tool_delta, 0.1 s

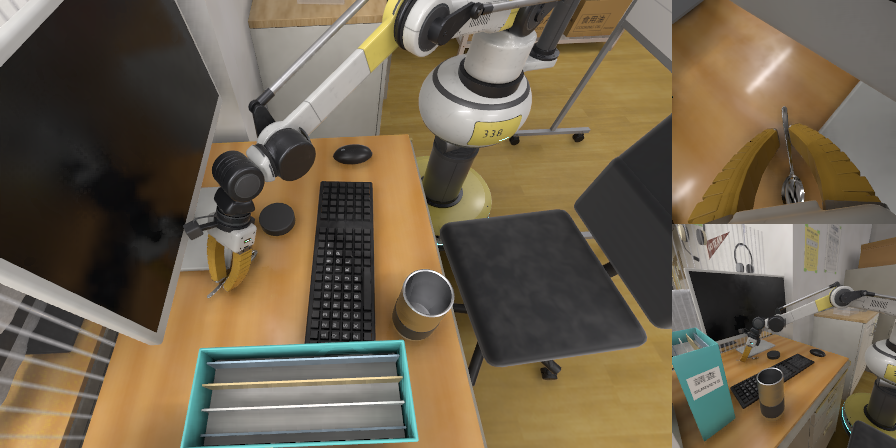R -259 656 290, -29 87 -39, -81 0 59, 16. Camera 664, -2 83 56, 100 2 0

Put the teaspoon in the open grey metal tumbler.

R499499502500500500492
